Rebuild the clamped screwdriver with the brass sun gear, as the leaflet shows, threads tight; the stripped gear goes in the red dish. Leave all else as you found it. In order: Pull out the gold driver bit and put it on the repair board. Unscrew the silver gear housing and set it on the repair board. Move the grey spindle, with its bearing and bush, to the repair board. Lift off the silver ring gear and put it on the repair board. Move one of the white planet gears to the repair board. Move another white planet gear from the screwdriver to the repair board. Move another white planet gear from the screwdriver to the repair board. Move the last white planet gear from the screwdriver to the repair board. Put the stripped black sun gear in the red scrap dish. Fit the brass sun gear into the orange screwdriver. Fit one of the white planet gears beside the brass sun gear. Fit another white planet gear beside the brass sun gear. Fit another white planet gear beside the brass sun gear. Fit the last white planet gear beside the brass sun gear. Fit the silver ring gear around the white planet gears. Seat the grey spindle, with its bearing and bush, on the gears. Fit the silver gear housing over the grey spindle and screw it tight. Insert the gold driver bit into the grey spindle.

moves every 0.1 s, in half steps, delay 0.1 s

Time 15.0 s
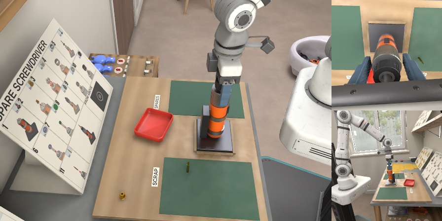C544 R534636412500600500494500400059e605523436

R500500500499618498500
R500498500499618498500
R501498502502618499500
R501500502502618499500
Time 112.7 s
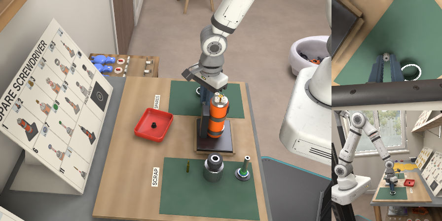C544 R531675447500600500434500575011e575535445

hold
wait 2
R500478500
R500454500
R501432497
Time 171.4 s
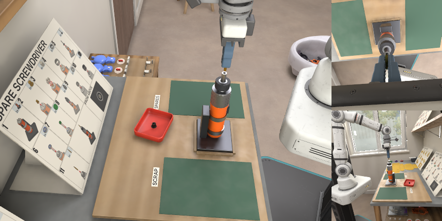C544 R534611412500600500508500600005e617521440

hold
R500504500
R501510502
R501512502
R500510500
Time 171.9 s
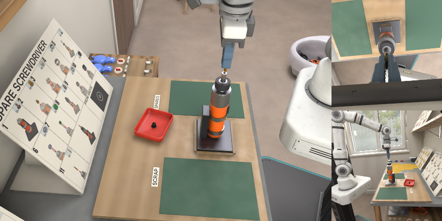C544 R534612412500600500508500600005e616521440

R500506500
hold
hold
R500508500
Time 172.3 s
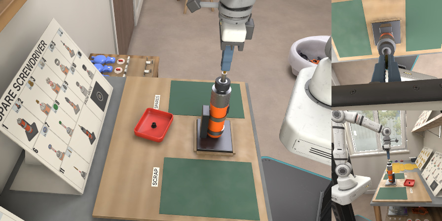C544 R534614412500600500508500600005e616521439

R500514500
R500516500
R500514500
R500520500
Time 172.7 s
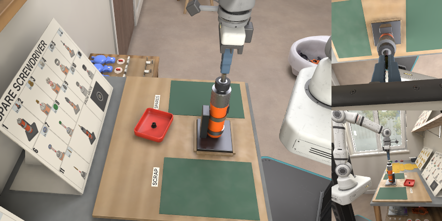C544 R534616412500600500508500600005e615521439

R500526500502500499500
hold
hold
hold
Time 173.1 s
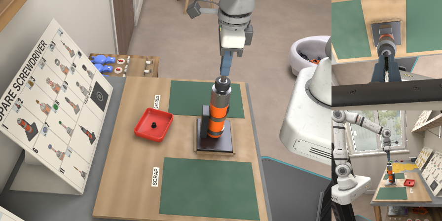C544 R534617412499600500508500600005e614521439

R500506500
R500498500
R500494500
R500490500
hold
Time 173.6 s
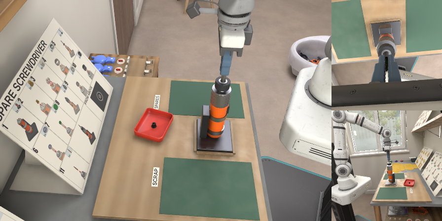C544 R534617412500600500508500600005e615521439

hold
R502496499
R502500499500500500517
hold
hold
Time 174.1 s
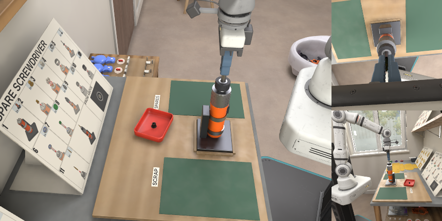C544 R534617412500600500508500600005e615521439

hold
hold
hold
R500484500
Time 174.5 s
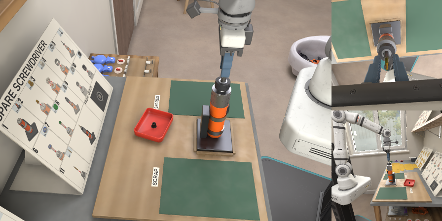C544 R534617412500600500508500600022e615521439

R500466500
R500448500
R503440501500500500518
R519434500
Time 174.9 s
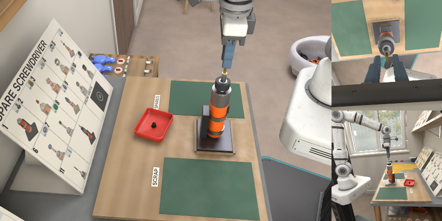C544 R534608412500600500508500600022e617521440

R538436499
R560442496
R571450496
R561468498
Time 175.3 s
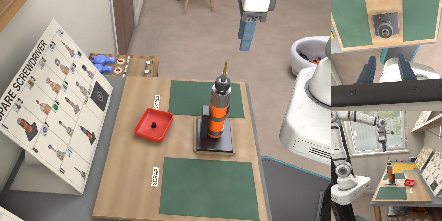C544 R544595411500600500508500600040e627520443

R542486498
R518496498
hold
R500500500
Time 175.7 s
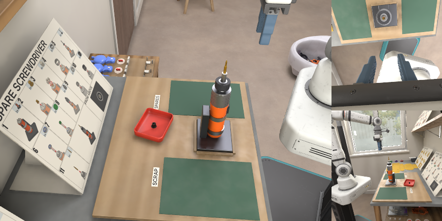C544 R551592411500600501508499600040e636520447

hold
hold
hold
hold
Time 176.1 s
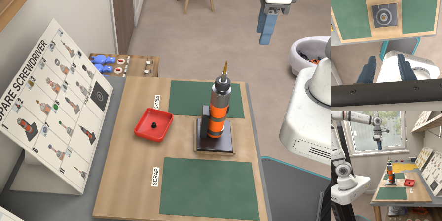C544 R551592411500600500509500600040e636520447

hold
hold
hold
hold
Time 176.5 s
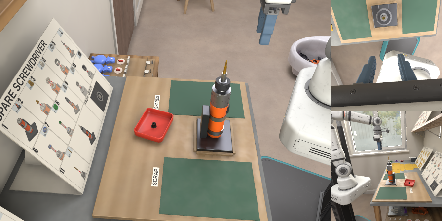C544 R551592411500600500509500600040e636520447

done
